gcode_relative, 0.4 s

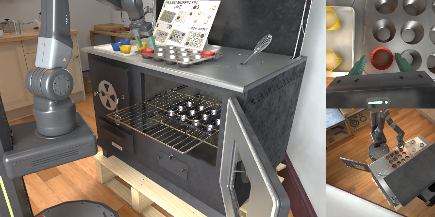R 557 214 1062, 37 15 -91, 39 -92 0, 76. Base. Camera -34 -954 1294, 46 79 -40, 86 -51 0

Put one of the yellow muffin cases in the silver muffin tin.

G91 G1 X-19.2 Y47.6 Z22.9 A0.1 B0.6 C5.6 S81.7
